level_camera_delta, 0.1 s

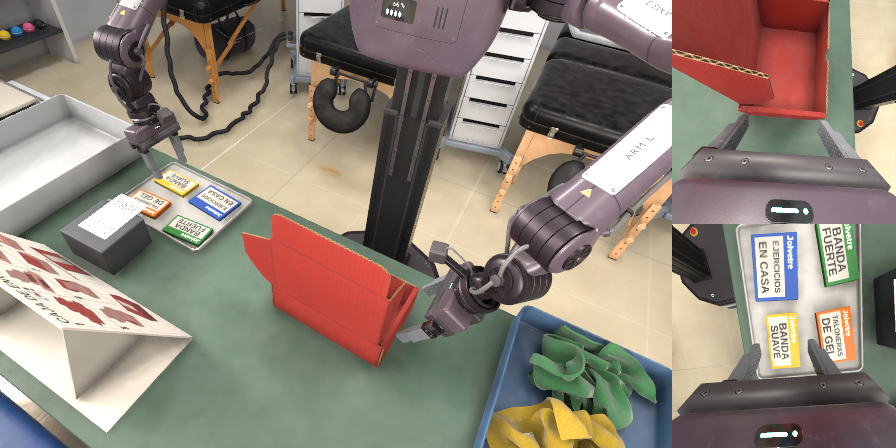R -366 663 807, 22 97 -13, -53 0 -85, 67. L 180 618 389, -43 86 26, 52 0 85, 100. Base. Camera 1508, 4 72 69, 100 -6 0

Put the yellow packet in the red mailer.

R503527500500500500500 L500500500500500500500 B500500500
